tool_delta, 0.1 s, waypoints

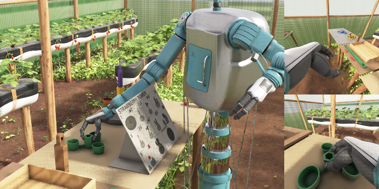R -255 728 1637, -20 74 -64, -95 0 30, 36, tips 15 20 125, 21 70 126, 4 71 126. L 299 409 1130, -61 76 21, 33 0 95, 53, tips 15 -13 124, 21 -81 125, 4 -81 125. Base. Camera 1520, 0 30 95, 100 0 0

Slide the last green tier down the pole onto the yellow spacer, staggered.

R500500500500500500485t501511498i499496498m500497499 L500500500500500500499t500500500i500500500 B500500500
